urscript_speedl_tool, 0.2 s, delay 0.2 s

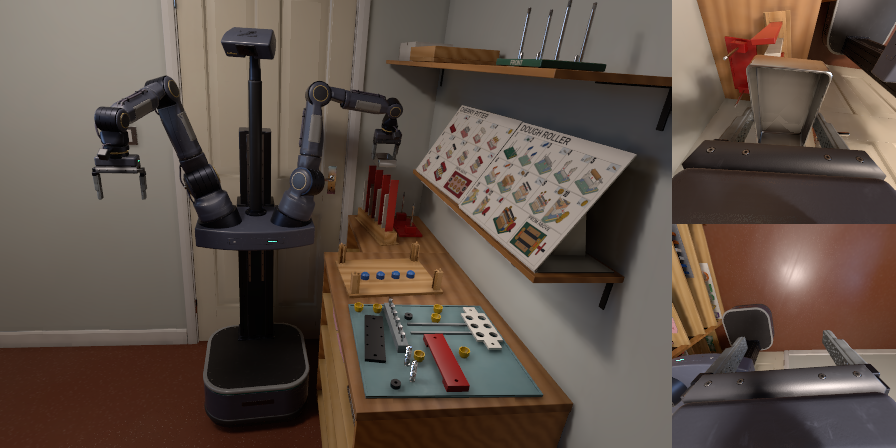R -617 424 1197, 0 100 1, -98 0 -19, 110. L 236 387 1810, -4 96 29, -99 0 -15, 84. Base. Camera 772, 2 37 93, 100 -7 0

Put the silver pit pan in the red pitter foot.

speedl(in_tool([-0.027, -0.009, -0.011, 0.00, 0.01, 0.00]), a=5) # right
rq_move(0) # right
speedl(in_tool([-0.025, -0.009, 0.014, 0.00, 0.01, 0.00]), a=5) # left
rq_move(74) # left
set_base([-0.161, 0.052, -0.05])
